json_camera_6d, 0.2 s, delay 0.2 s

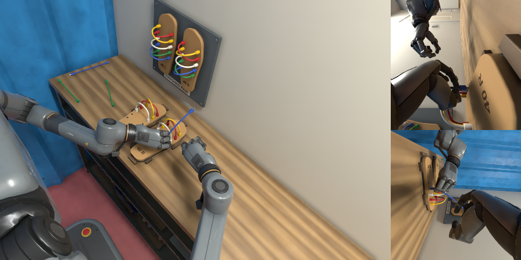R 14 62 803, 23 -27 94, -76 -65 0, 8, tips 17 29 108, 25 64 109, 6 44 75, -13 40 67. L -111 35 914, 51 -6 86, -84 -28 47, 0, tips 19 -39 108, 24 -52 109, 6 -45 63, -14 -43 56. Base. Camera 779, 15 -64 -75
{"right": {"position": [0.014, 0.062, 0.803], "rotation": [-0.605, 0.716, 0.349, -0.763, -0.646, 0.002], "gripper": 0.008, "thumb": [0.017, 0.029, 0.108], "index": [0.025, 0.064, 0.109], "middle": [0.006, 0.044, 0.075], "ring": [-0.013, 0.040, 0.067]}, "left": {"position": [-0.111, 0.035, 0.914], "rotation": [-0.208, 0.959, 0.191, -0.838, -0.275, 0.472], "gripper": 0.000, "thumb": [0.019, -0.039, 0.108], "index": [0.024, -0.052, 0.109], "middle": [0.006, -0.045, 0.063], "ring": [-0.014, -0.043, 0.056]}, "base": [0.000, 0.000, 0.000]}

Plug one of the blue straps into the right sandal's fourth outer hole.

{"right": {"position": [0.014, 0.061, 0.805], "rotation": [-0.605, 0.716, 0.348, -0.763, -0.646, 0.003], "gripper": 0.009, "thumb": [0.017, 0.028, 0.108], "index": [0.026, 0.064, 0.109], "middle": [0.006, 0.044, 0.075], "ring": [-0.013, 0.040, 0.067]}, "left": {"position": [-0.114, 0.040, 0.925], "rotation": [-0.216, 0.958, 0.188, -0.842, -0.280, 0.461], "gripper": 0.000, "thumb": [0.023, -0.066, 0.088], "index": [0.022, -0.026, 0.086], "middle": [0.006, -0.045, 0.062], "ring": [-0.014, -0.043, 0.056]}, "base": [0.000, 0.000, 0.000]}
